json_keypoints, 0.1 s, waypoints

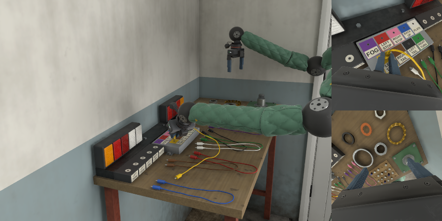R 887 5 255, 0 0 -100, 0 -100 0, 110. L 706 702 69, 66 -24 -71, -33 -94 1, 13. Camera -274 1626 604, 71 -64 -30, -67 -74 -3
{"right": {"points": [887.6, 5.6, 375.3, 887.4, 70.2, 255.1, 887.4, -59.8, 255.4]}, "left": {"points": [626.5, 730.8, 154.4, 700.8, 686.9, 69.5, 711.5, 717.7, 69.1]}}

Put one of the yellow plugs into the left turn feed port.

{"right": {"points": [887.1, 5.6, 375.6, 887.0, 70.4, 255.5, 887.0, -59.6, 255.7]}, "left": {"points": [626.1, 730.1, 146.8, 702.8, 692.2, 62.1, 709.6, 711.3, 62.1]}}
